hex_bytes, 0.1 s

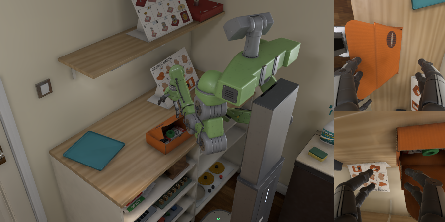R 177 1207 1645, -53 51 67, -77 3 -64, 70, tips 19 -43 147, 18 43 147, -18 43 146, -18 -42 146. L 19 1121 1590, -13 99 12, -72 -17 68, 126, tips 18 72 147, 18 -71 147, -18 -72 146, -18 72 147. Base. Camera 1357, 0 58 81, 100 0 0

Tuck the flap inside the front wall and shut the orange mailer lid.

80672E8B58858087BF72A8008008008008008008008008008008008008017E781C817802802000800800800800800800800800800800800800800800800
